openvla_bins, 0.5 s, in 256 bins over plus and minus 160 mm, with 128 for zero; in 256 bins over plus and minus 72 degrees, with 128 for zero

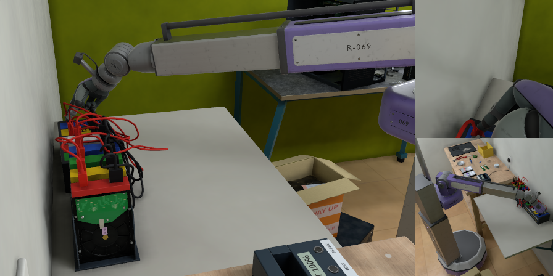R -363 -60 1263, -54 84 6, -32 -28 91, 0, tips 16 41 123, 17 58 122, 6 33 71, -7 29 63, -17 31 56. Base. Camera 604, 2 -90 -43

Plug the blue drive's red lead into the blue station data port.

128 127 128 128 126 126 1 128 128 128 128 128 128 128 128 128 128 128 128 128 128 128 128 128 128
